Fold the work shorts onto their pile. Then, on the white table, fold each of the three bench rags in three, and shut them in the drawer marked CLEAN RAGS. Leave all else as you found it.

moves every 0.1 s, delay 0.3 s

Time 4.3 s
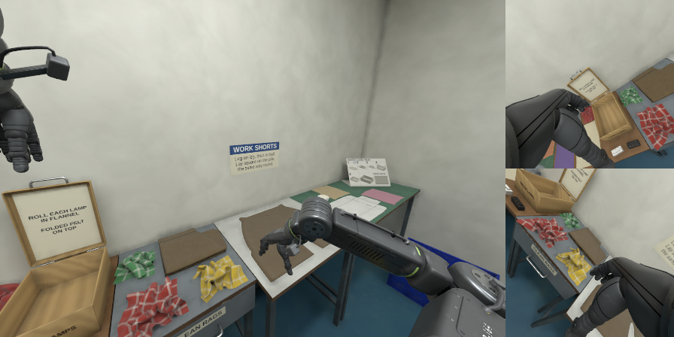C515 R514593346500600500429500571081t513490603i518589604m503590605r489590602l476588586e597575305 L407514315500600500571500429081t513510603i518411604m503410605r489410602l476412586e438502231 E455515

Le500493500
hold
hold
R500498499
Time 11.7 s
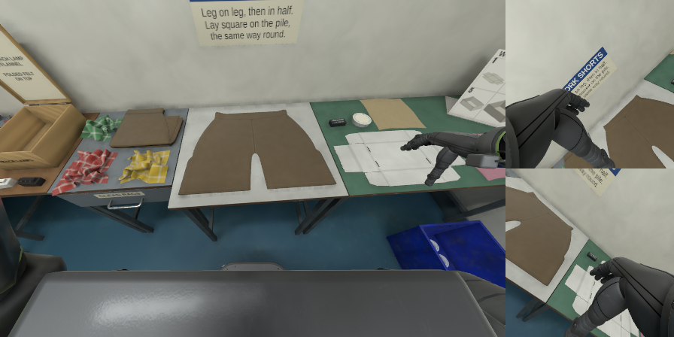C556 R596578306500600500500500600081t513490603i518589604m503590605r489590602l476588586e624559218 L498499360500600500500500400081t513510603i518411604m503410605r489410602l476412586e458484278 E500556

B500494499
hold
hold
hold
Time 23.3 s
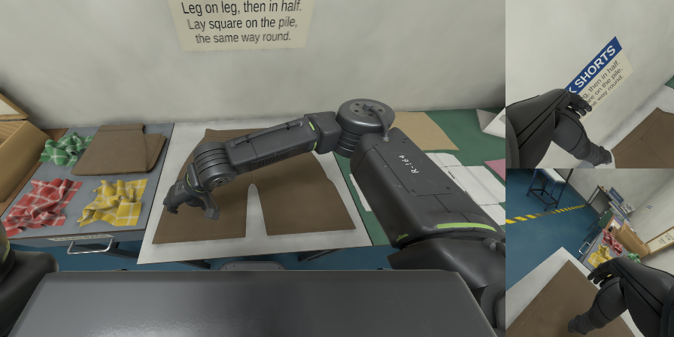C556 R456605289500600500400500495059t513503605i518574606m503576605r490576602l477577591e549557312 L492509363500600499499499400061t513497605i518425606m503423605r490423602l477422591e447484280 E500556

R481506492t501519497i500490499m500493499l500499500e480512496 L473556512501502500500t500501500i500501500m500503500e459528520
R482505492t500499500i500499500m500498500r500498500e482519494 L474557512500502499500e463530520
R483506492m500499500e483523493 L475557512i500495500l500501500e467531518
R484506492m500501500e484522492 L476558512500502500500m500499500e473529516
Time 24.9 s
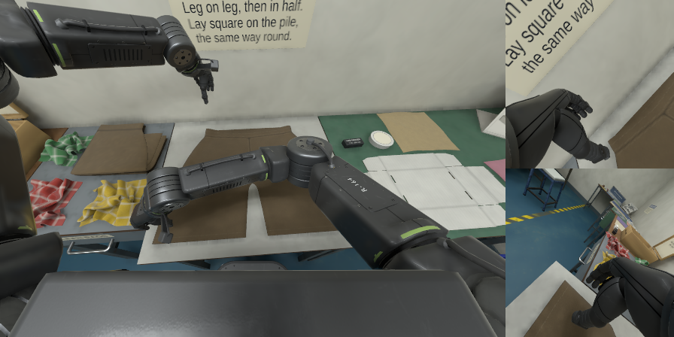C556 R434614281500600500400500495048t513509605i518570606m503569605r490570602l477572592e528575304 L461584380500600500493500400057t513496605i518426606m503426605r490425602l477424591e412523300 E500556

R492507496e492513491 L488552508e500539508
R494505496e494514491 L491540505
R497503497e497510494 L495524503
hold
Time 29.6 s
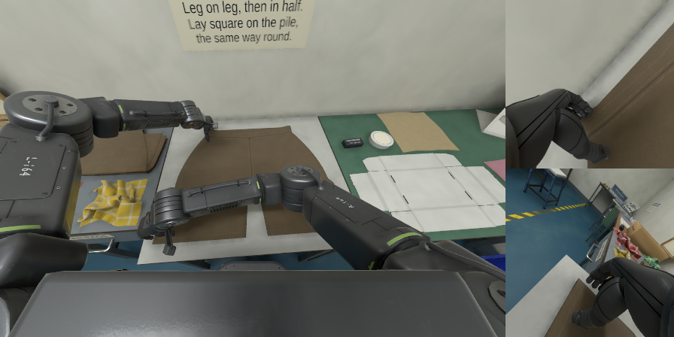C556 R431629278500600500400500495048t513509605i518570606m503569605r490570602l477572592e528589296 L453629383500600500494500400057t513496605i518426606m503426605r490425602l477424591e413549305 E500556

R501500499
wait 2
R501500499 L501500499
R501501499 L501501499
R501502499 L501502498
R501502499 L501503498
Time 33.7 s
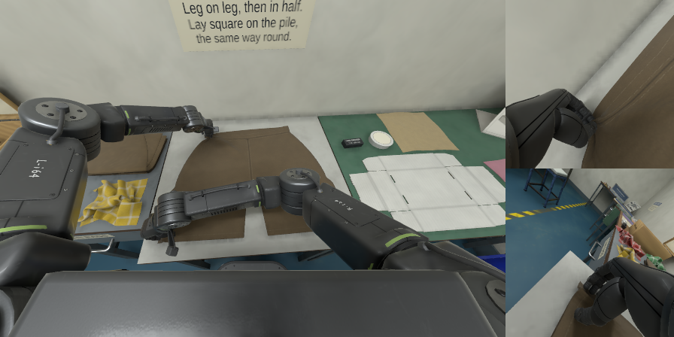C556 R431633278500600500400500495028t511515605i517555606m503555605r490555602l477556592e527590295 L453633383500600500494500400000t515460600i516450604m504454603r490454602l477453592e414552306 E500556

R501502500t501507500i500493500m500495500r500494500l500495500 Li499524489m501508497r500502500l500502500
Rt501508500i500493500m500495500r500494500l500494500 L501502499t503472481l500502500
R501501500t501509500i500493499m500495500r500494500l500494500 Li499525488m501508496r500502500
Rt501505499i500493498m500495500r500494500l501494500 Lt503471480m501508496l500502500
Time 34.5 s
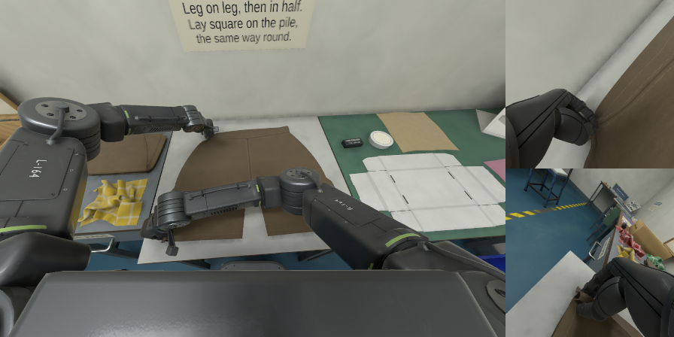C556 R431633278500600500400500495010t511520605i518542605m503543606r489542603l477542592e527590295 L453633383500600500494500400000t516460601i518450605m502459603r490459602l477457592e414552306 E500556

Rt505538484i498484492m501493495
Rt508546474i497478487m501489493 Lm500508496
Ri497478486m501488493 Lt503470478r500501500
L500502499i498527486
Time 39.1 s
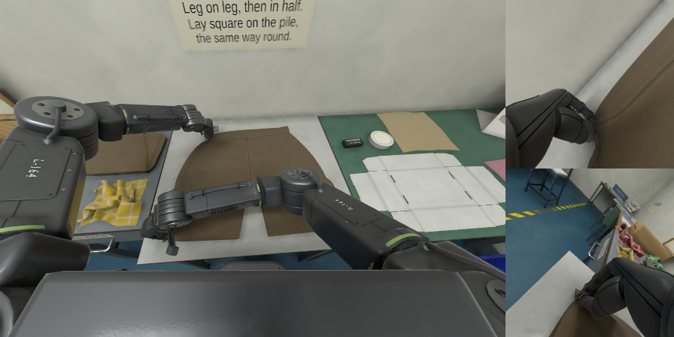C556 R432631278500600500400500494000t513530604i518540605m503540605r489539602l477540592e528590295 L453632383500600500494500400000t517460601i518451606m503462602r490461602l477459592e414551305 E500556

R513464503500498501500e510481515 L509476498r500501500
R516465503500498502500e511479516 L510477498t503468477i498529485
R518466503500498502500t506541474e515474519 L512477498502500500500
R519466503500498502500e518470520 L513478499502501500500
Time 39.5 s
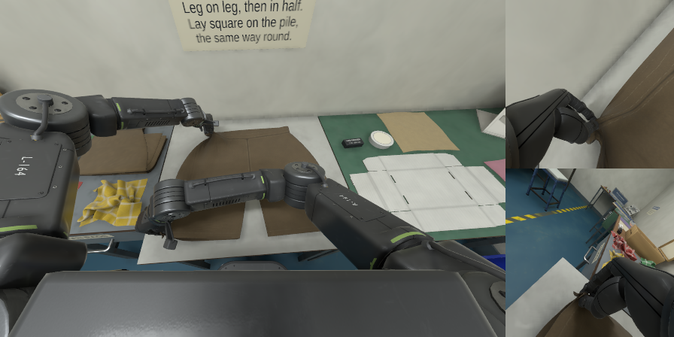C556 R435619280499600500400499492000t513530604i518540605m503540605r489539602l477540592e530586298 L455625382500600501494501400000t517459601i518451606m503463602r490461602l476460592e412547305 E500556

R521467503500498502500e520467520 L514478499502501500500m501506497
R523468503499498502500e522464519 L515479499502501500500t503468476i498530485
R525469503499498502500e525463518 L516480498502501500500
R526470503499499503500i495475485e527463516 L517481498503501500500
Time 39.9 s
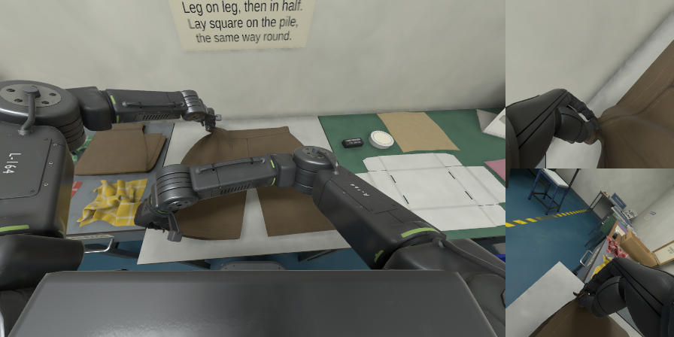C556 R440609281497600500401497490000t513530604i518540605m503540606r489539602l477540592e535577304 L458618382500600502493502400000t517459602i518450607m503463602r490462602l476460592e412543305 E500556

R527471503499499503500e529470512 L517482498503502499500
R528473503499499503500 L518482499
R529474503499499503500 L518482499503502500500
R531475503500499503500 L519484499503502500500
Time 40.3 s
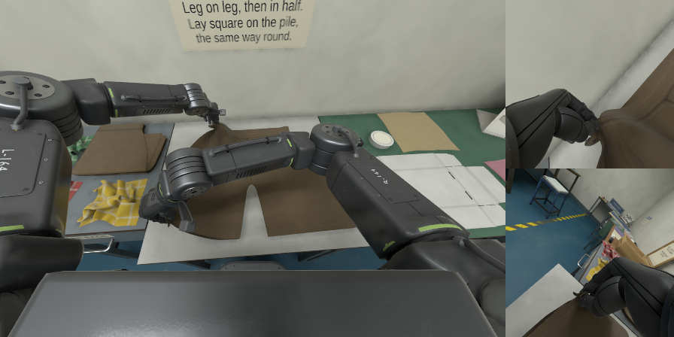C556 R448599282494600500401494489000t513530604i518540605m503540606r489539602l477540592e544566310 L463612382500600505492505400000t517459602i518451607m505462603r490462602l477460592e414540305 E500556

R532476502500499503500 L520485499503502500500
R533478502500498503500 L521486499503502500500
R533480502500498503500 L522486499503501499500e512493504
R534481503499499503500 L522487499503501499500
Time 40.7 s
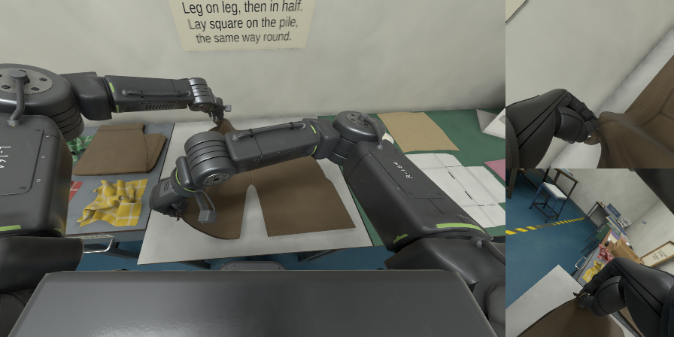C556 R457591283490599499401490488000t513530604i518540605m503540606r489539602l477540592e554562311 L469607382501600508490508401000t517459602i518451607m505462603r490462602l477460592e415538305 E500556

R535483502499499503500 L522488499504502499500
R535484502499499504500 L522489498504502500500
R536485502 L522490499504502500500
R535487502499499503500 L522491499503502500500
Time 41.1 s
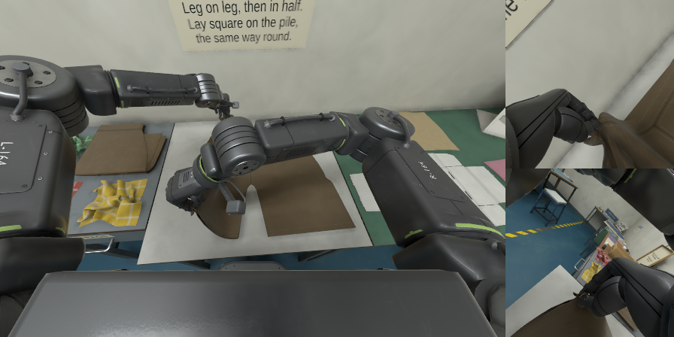C556 R467585284486599498402486486000t513530604i518540605m503540606r489539602l477540592e566560310 L476603382501599511488511401000t517459602i518451607m505462603r490462602l477460592e419536307 E500556

R531489501500500503500 L519493499503502500500
R524492501 L515495499
R515495500500500502500 L510496499
L504497499501500499500
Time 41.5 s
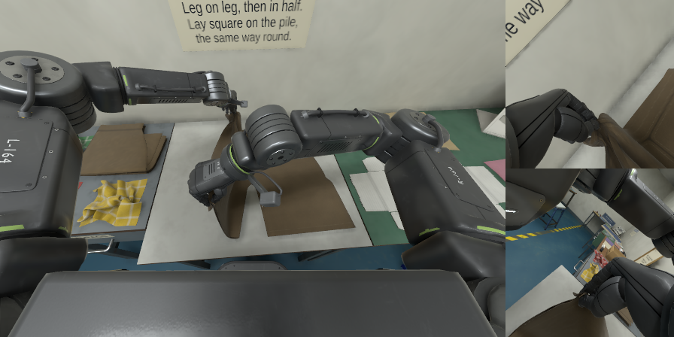C556 R478581285482598498403482486000t513530604i518540605m503540606r489539602l477540592e578560306 L482600383502599515486515402000t517459602i518451607m505463603r490462602l477460592e422536308 E500556

R502499499
L500499499
hold
hold
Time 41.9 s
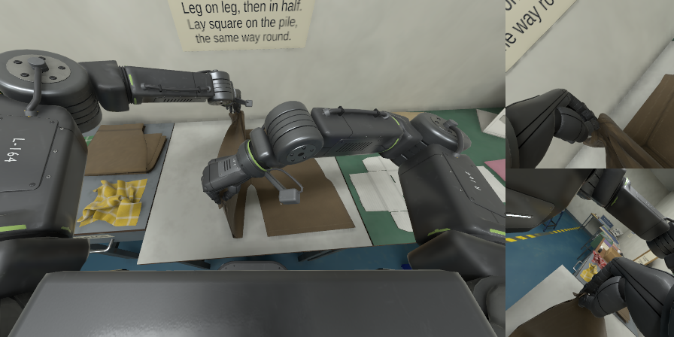C556 R482580286481598498403480486000t513530604i518540605m503540606r489539602l477540592e583560304 L485599383502599516486516402000t517459602i518451607m505463603r490462602l477460592e423536308 E500556

hold
hold
hold
R499500499 L499500499
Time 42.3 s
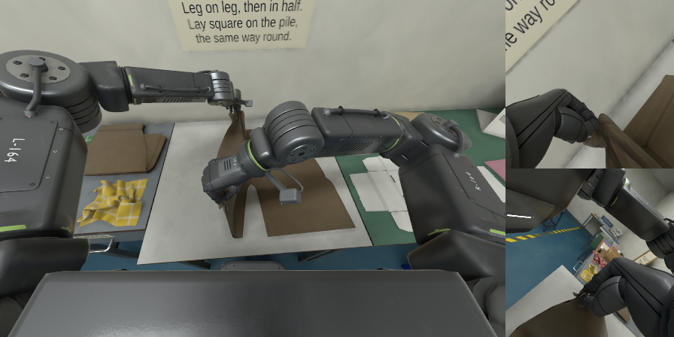C556 R482580285481598497403481486000t513530604i518540605m503540606r489539602l477540592e583560304 L485599383502599516486516402000t517459602i518451607m505463603r490462602l477460592e423536308 E500556

hold
hold
hold
hold
hold
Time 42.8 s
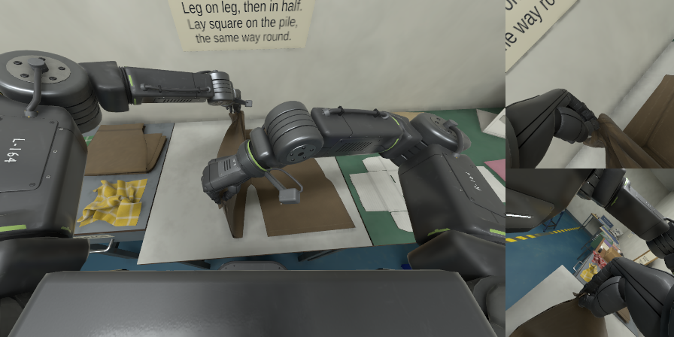C556 R481580286481598497403481486000t513530604i518540605m503540606r489539602l477540592e583560304 L484600383502599516486516402000t517459602i518451607m505463603r490462602l477460592e423536308 E500556

R506497499 L504497499501500500500
R513494500500500501500 L508496499502501500500
R523491501499499502500 L514494498503501500500
R530489501499499504500 L520493498503502500500e513497503
R535490501499499504500 L523494498504502500500
R538492501499500504500m503486492 L524495499504502499500
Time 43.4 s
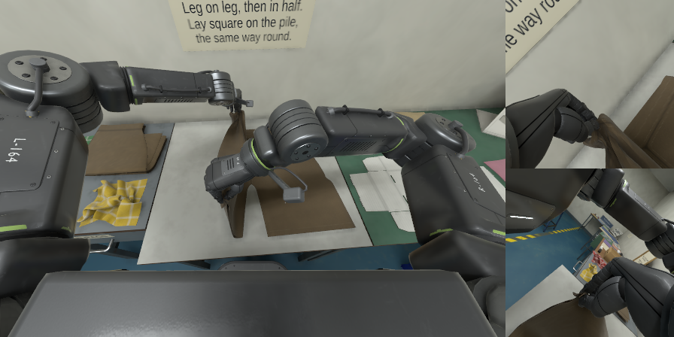C556 R485578286480598497403480485000t513530604i518540605m503540606r489539602l477540592e586560303 L486599383503598518485518403000t517459602i518451607m505463603r490462602l476460592e424536308 E500556

R539495501499500504500 L524497499504502499500
R539498501499500504500t506541473 L523499499504502499500
R539501501499500504500 L523501499504502499500
R539503500499500503500 L522502499504502499500
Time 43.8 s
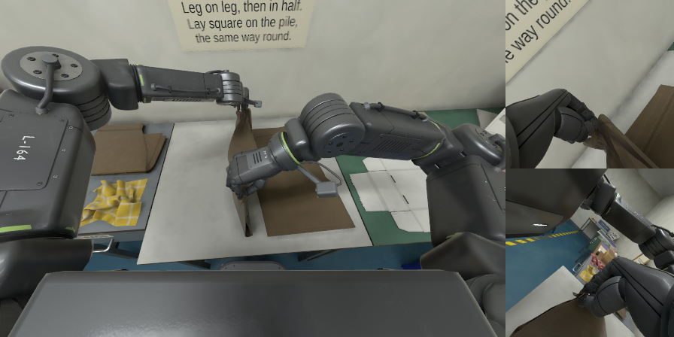C556 R496576287475597496404475485000t513530604i518540605m502540606r489539602l477540592e599560294 L494597383503598521483522404000t517459602i518451607m505463603r490462602l477460592e428536310 E500556

R539504500499500503500 L522502499505502499500
R539505500500500503500e534494452 L522503499505502499500e517506504
R538507500500500503500 L522504499504502499500
R537509500500500503500 L521505499503502499500
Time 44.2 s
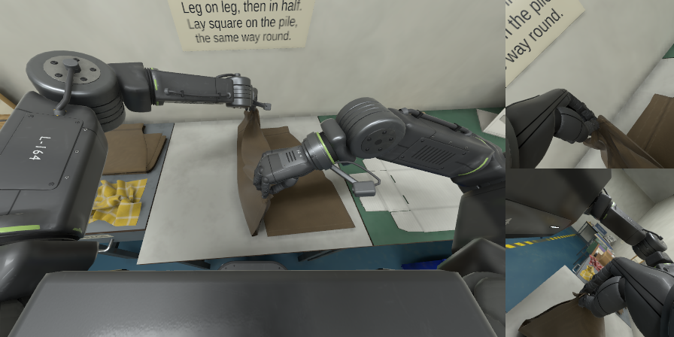C556 R508576287471596495406470486000t513530604i518540605m502540606r489539602l477540592e612561280 L501598383505597525481526405000t517459602i518451607m505463603r490462602l477460592e433538311 E500556

R536512500499500503500 L521506500503502499500
R535514500499500503500 L520507500503502499500
R534517499499501503500 L521509500503502499500
R534520499500501503500 L520510499503502499500
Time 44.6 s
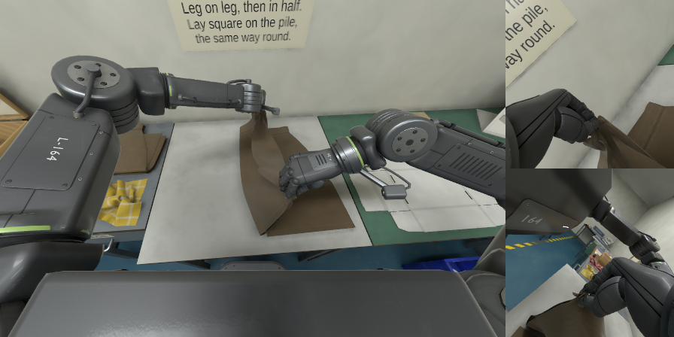C556 R520579287467594495407467486000t513530604i518540605m502540606r489539602l477540592e621559264 L508600383506596529480530407000t517459602i518451607m505463603r490462602l477460592e438540312 E500556

R533522498500501503500 L520511499503502499500
R532523498500501503500 L519512499503502499500
R531524498500501503500m503486491 L518512500503502499500e520511501
R530524498500501503500 L518514500503502499500
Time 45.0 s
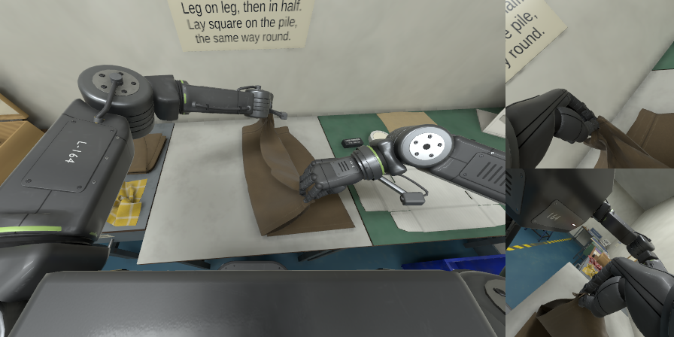C556 R531585287463593495408463487000t513530604i518540605m502540606r489539602l477540592e626554250 L515603384507595532478532408000t517459602i518451607m505463603r490462602l477460592e443544313 E500556

R529525498500501502500 L518514500504501499500
R528527498499501502500 L518515500504501499500
R527528499499502502500 L517516500504501499500
R526529499499502503500 L516517500503502499500
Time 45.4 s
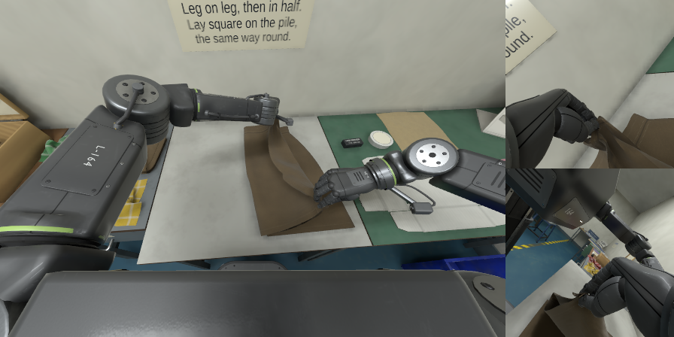C556 R541593287459591495410459488000t513530604i518540605m503540606r489539602l477540592e628548241 L521607384509593534476536410000t517459602i518451607m505463603r490462602l477460592e449548313 E500556

R525529498500502503500 L516517500503502499500e515525496
R524530497500502503500 L515517500503502499500e513530495
R523531497500502502500 L514517499503502499500e511533494
R522531497500502503500 L512517499503501499500e512532493
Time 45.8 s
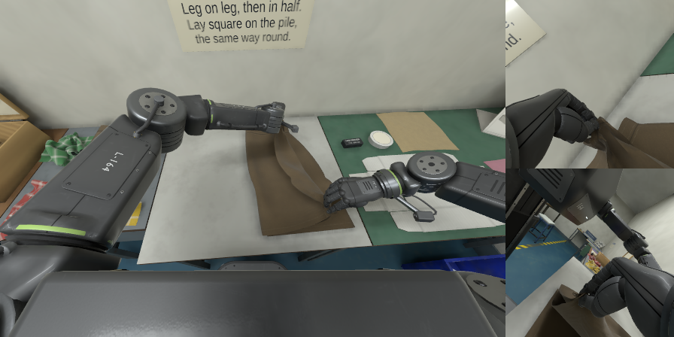C556 R550602287456590495411456490000t513530604i518540605m503540606r489539602l477540592e628546238 L527613385510592537475539411000t517459602i518451607m505463603r490462602l477460592e454554312 E500556

R521532498500502503500 L511518500503501499500e512531491
R520532498500502503500 L510517500503501499500e513529491
R517528497500502502500 L508515500503501499500e511525491
R512522498 L505512499e509519493
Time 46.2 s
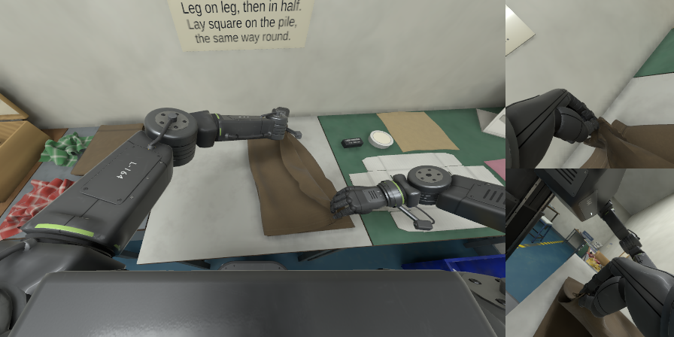C556 R557612287453588496412452492000t513530604i518540605m503540606r489539602l477540592e628547238 L531618385512591540474542413000t517459602i518451607m505463603r490462602l477460592e458564310 E500556

R507513498500501501500 L503507499e507512495
hold
hold
hold
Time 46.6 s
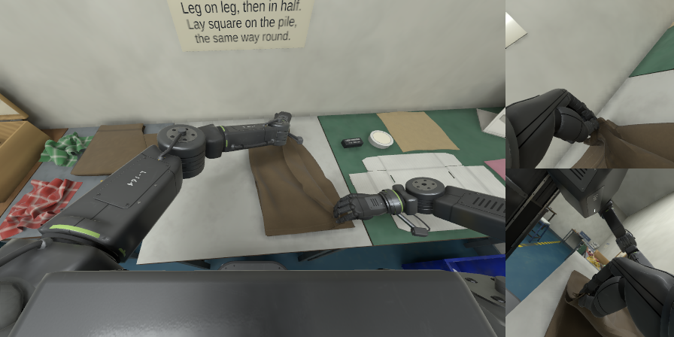C556 R562620286450587496413450494000t513530604i518540605m503540606r489539602l477540592e627549239 L534623385513590542473544414000t517459602i518451607m505463603r490462602l477460592e460570308 E500556

hold
hold
hold
R498499499
L498499499
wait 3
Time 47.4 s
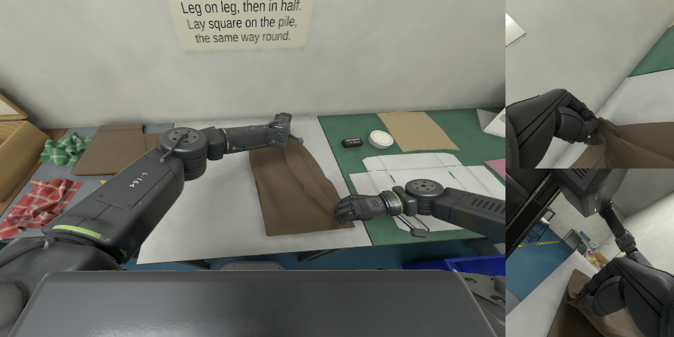C556 R562621286450587496414450494000t513530604i518540605m503540606r489539602l477540592e627549239 L534623385513590542473544414000t517459602i518451607m505463603r490462602l477460592e461571308 E500556

R501501499 L500500499
R503503499500500499500 L501501499
R506506499500501499500 L503504499e507509495
R508508499500501498500 L504506499e510512494
R510509499 L505508499e512513492
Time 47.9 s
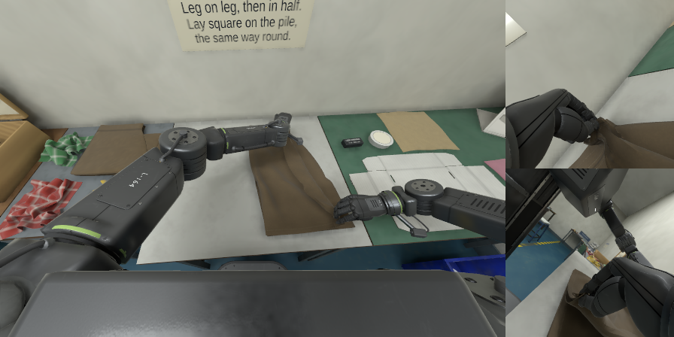C556 R562621286450587496414450494000t513530604i518540605m503540606r489539602l477540592e628549239 L534623385513590542473544414000t517459602i518451607m505463603r490462602l477460592e461571307 E500556

R510510499500501498500 L506508499e513511492
R510511499 L505508499e514510493
R510511499500501498500 L505508500e514509492
R508509499 L504507499
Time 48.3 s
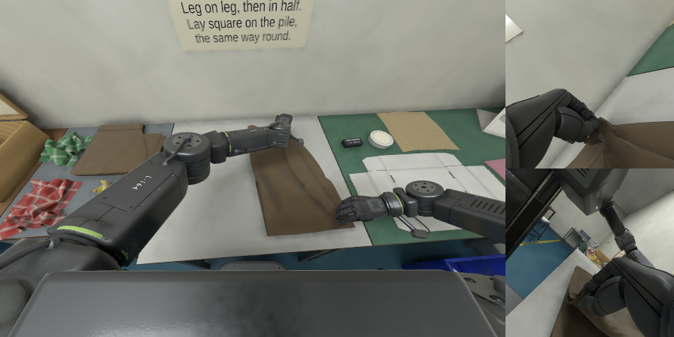C556 R565624286451587497413451495000t513530604i518540605m503540606r489539602l477540592e627550239 L535625385513590542473544414000t517459602i518451607m505463603r490462602l477460592e464574305 E500556

R506506499 L503505499
R503503499
hold
L499500499
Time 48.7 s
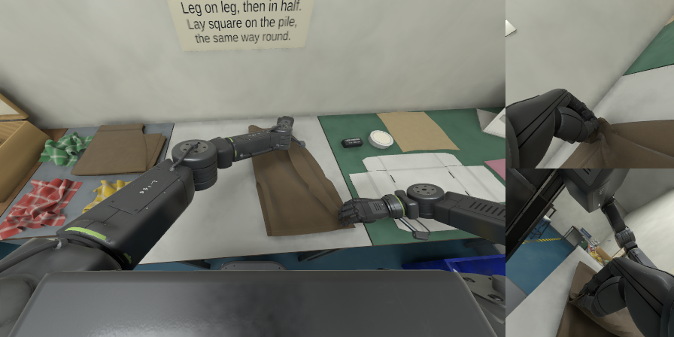C556 R568627286453588497412453496000t513530604i518540605m503540606r489539602l477540592e627551240 L537628386513590542473544414000t517459602i518451607m505463603r490462602l477460592e467577304 E500556

hold
hold
hold
Rt506541475 Lt502468477i498528487r499499500l500499500
Rt503530485i498487493m501496496r499507502l498506501 Lt499481488i499519492m499498499r498492501l497493502
